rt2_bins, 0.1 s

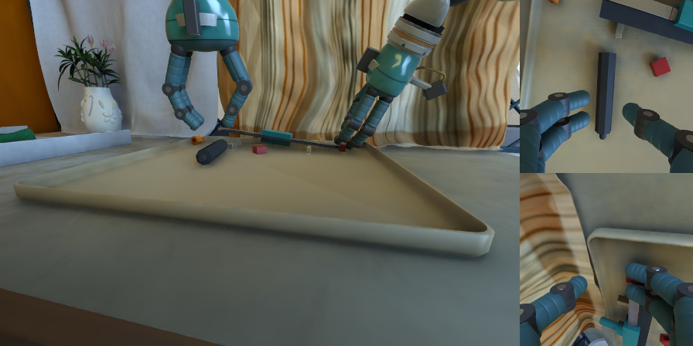R 597 -162 37, 48 28 -83, -86 30 -40, 36, tips 0 -27 146, 12 26 147, -12 26 147. L 517 70 66, 17 -1 -98, -7 -100 0, 31, tips 0 24 145, 12 -24 146, -12 -23 146. Base. Head 0 16. Camera 177 0 81, 96 0 -28, 0 -100 0

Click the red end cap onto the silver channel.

0 128 128 128 128 128 128 180 128 128 128 128 128 128 128 127 128 133 120 132 133 120 133 192 128 128 128 128 128 128 128 128 128 128 128 128 128 128
